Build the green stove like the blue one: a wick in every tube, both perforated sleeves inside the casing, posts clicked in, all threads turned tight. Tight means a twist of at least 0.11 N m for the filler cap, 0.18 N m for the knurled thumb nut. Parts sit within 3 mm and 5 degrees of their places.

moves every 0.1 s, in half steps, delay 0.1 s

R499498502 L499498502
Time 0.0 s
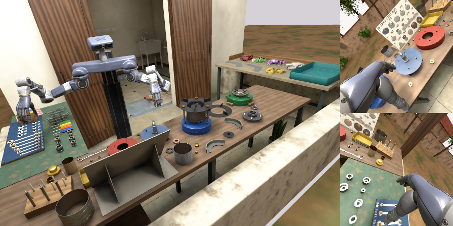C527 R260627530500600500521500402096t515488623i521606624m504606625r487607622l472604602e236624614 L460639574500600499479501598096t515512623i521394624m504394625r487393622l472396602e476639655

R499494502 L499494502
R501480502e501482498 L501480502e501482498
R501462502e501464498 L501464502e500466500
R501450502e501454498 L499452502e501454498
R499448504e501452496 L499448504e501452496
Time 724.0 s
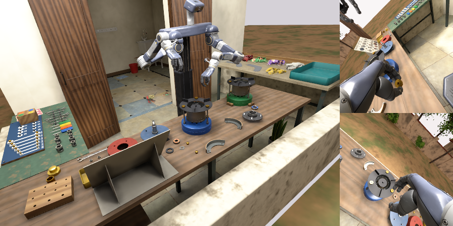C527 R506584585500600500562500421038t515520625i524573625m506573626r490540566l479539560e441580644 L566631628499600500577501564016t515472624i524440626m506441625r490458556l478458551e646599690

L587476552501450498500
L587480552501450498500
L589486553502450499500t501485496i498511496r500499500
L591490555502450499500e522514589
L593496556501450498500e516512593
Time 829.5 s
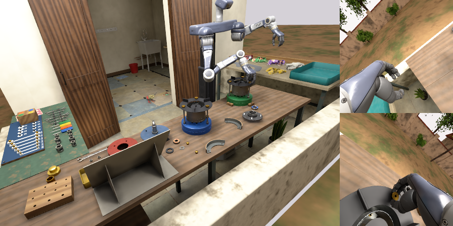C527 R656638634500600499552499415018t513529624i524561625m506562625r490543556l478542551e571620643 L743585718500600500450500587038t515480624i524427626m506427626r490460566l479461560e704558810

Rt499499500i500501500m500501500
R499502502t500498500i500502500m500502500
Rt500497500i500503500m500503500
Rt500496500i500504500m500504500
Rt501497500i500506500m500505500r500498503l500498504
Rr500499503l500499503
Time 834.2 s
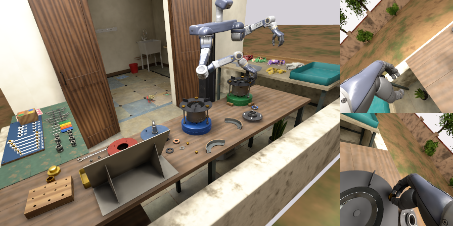C527 R656635633499600499589500453006t514536625i523557626m506557624r490540566l479539560e559612636 L742585718500600500450500587038t515480624i524427626m506427626r490460566l479461560e704558810

R498514506502608499500
R498506506502576499500t502503499m500504504
R500496506502530501500i501502500
R501494504502472501500t502503499e478490490
R499494502502422499500t500501500i500499500
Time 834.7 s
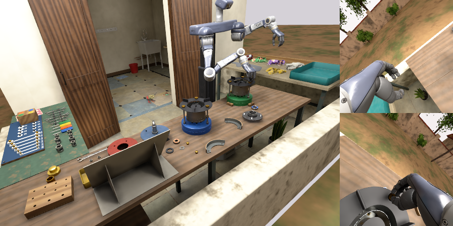C527 R656635634498600500561501421004t516538624i524558626m506557627r490540566l479539560e570616638 L743585718500600500450500587038t515480624i524427626m506427626r490460566l479461560e704558810

R496494501503398497500t499498501e417470484
R496494501501392496500m501504501
R498496499501394496500
R500496500503396497500
R500496500503396497500m500501500
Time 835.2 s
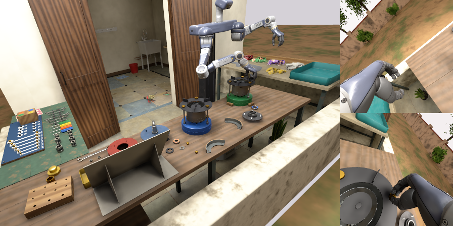C527 R655634634498600500600502506007t515536625i524557626m507560627r490540566l479539560e556605631 L742585718500600500450500587038t515480624i524427626m506427626r490460566l479461560e704558810

R500496500501392496500m500499499
R500496500501392496500m499498498
R500498500501392498500m499498498
R498498501501390498500m500498499e587454467
R498498501502390499500e595444471
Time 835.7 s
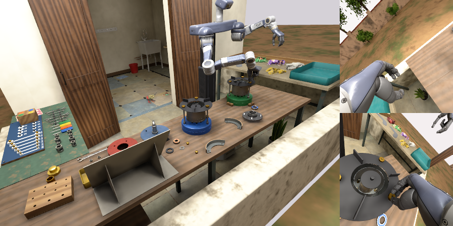C527 R655634633499600500548501588006t515536625i524557626m506558625r490540566l479539560e572594622 L743585718500600500450500587038t515480624i524427626m506427626r490460566l479461560e704558810

R499500502500392500500
R499504502500394500500e600454496
R498504501500424500500
R498500499500468500500
hold
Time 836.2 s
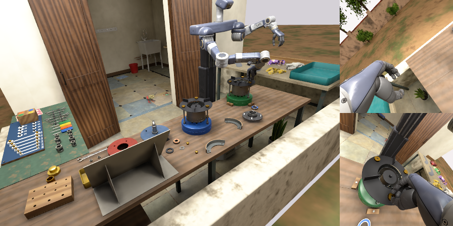C527 R656634634499600500475500597006t515536625i524557626m507557625r490540566l479539560e592585620 L743585718500600500450500587038t515480624i524427626m506427626r490460566l479461560e704558810

hold
R496500501
hold
R498504501
R498512501
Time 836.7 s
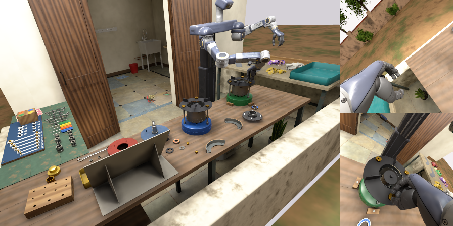C527 R656635633499600500476500597006t515536625i524557626m507557625r490540566l479539560e592585620 L743585718500600500450500587038t515480624i524427626m506427626r490460566l479461560e704558810

R498516501501514498500
R496516499499554498500i500501500
R497516497498590499500e415538500
R497516495500606500500t500501499e400544509
R497516495500610500500i500504501m500501501e398546518
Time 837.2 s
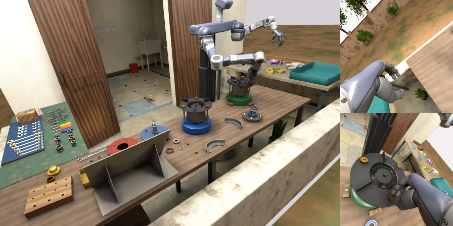C527 R656635634500600500530500595005t514535625i523554624m506556625r490540566l479539560e577591620 L742585718500600499450500587038t515480624i524427626m506427626r490460566l479461560e704558810

R497516497498612501500t501502499e400544527
R495516497498610501500i500505501e410542534
R494516498500608500500t501503499i501505502m500502501e424538538
R494516498500606500500i501505502
R494516500499602502500t501506499i500502501m500499500
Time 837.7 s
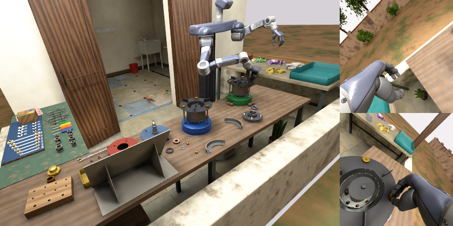C527 R656635634501600500597499525006t514535624i523555624m506557625r490540566l479539560e556601628 L743585718500600500450500587038t515480624i524427626m506427626r490460566l479461560e704558810

R496516501499600502500t502511497i500499500m500496499r500500497l500500498
R496516501501602502500t502515495i499497499m500494498
R496516501501604502500t503514495r500500497l501500497
R498514501499606502500t504511496i500498499m500499499r500500497
R498514499499606502500t504509498i500499500m500501501r500500497l501501497
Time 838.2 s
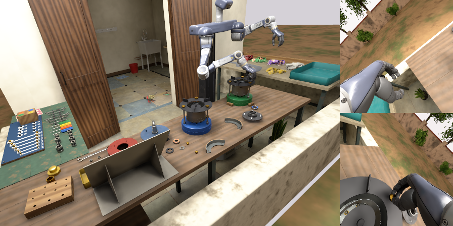C527 R656635634501600500577499436001t512537624i523555624m506551623r490540562l479539557e562613636 L742585718500600500450500587038t515480624i524427626m506427626r490460566l479461560e704558810

R498506501501574502500t504508498m500502501r500500497e568520510
R498496501t504510497i499498500m500501500r500500497l500500498
R498492499499472502500t503506498i500499500m500501500l500500498
R496490499500422500500t503504499m500502501r500501498l500500498e434476484
R494492500500396500500t501495501i501503501m500504502r500500506l500499505e418462480
